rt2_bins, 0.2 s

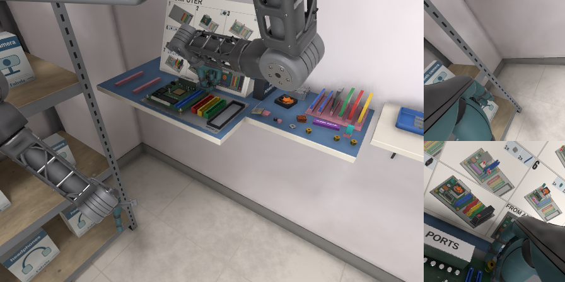R 460 -127 911, 0 0 -100, 80 -60 -1, 0, tips 7 41 121, 25 56 124, 5 49 121, -10 40 60. L 74 112 632, -1 0 -100, -88 -48 1, 96, tips 15 12 123, 21 -106 124, 4 -106 125, -13 -107 122. Camera -371 -267 1364, 76 11 -64, 15 -99 0

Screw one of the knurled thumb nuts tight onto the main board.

0 128 127 129 128 128 122 255 129 121 133 129 132 131 128 131 131 128 129 127 128 128 128 128 128 128 0 128 128 128 128 128 128 128 128 128 128 128 128
